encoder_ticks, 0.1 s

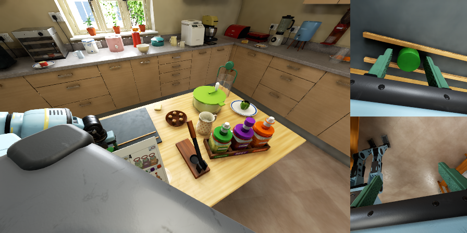R joints 18 103 8 116 -66 107 -151, 285 -460 351, -23 0 -97, 0 -100 0, 110. L joints 73 94 -98 113 -106 54 -102, 263 512 31, 0 0 -100, 80 -59 0, 62. Torso joints 493. Base. Head 26 44. Camera 120 36 621, 65 32 -70, 44 -90 0
2248,3220,2144,3371,1292,3266,327,110,2876,3113,928,3337,841,2660,892,62,493,0,0,2048,2345,2549

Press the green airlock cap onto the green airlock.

2248,3220,2145,3371,1292,3266,327,110,2876,3113,928,3336,841,2659,892,62,493,0,0,2048,2346,2549
